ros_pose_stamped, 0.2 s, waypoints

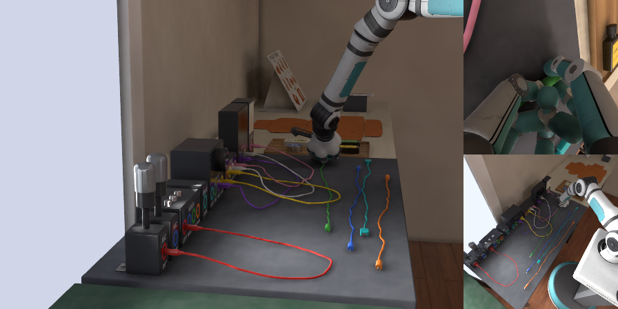R 543 -544 3, 4 -70 -71, -94 -28 22, 17, tips 0 13 126, 19 -7 149, 11 17 149, 14 -9 105, 22 8 82. Base. Camera 407 1730 519, 18 -96 -21, -98 -19 0
pose: {position: {x: 0.5432, y: -0.5438, z: 0.0030}, orientation: {x: 0.764, y: -0.521, z: 0.233, w: 0.301}}
gripper: {position: 0.0175}
thumb: {thumb_x: 0.0000, thumb_y: 0.0126, thumb_z: 0.1263}
index: {index_x: 0.0191, index_y: -0.0067, index_z: 0.1489}
middle: {middle_x: 0.0113, middle_y: 0.0172, middle_z: 0.1488}
ring: {ring_x: 0.0142, ring_y: -0.0095, ring_z: 0.1053}
little: {little_x: 0.0216, little_y: 0.0084, little_z: 0.0818}
base: {forward: 0.0000, left: 0.0000, turn_left: 0.000}

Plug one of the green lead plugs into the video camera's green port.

pose: {position: {x: 0.5423, y: -0.5433, z: -0.0006}, orientation: {x: 0.765, y: -0.521, z: 0.231, w: 0.298}}
gripper: {position: 0.0185}
thumb: {thumb_x: 0.0000, thumb_y: 0.0276, thumb_z: 0.1023}
index: {index_x: 0.0015, index_y: 0.0008, index_z: 0.1403}
middle: {middle_x: 0.0022, middle_y: 0.0007, middle_z: 0.1413}
ring: {ring_x: 0.0121, ring_y: -0.0170, ring_z: 0.0934}
little: {little_x: 0.0203, little_y: 0.0067, little_z: 0.0935}
base: {forward: 0.0001, left: 0.0001, turn_left: 0.000}
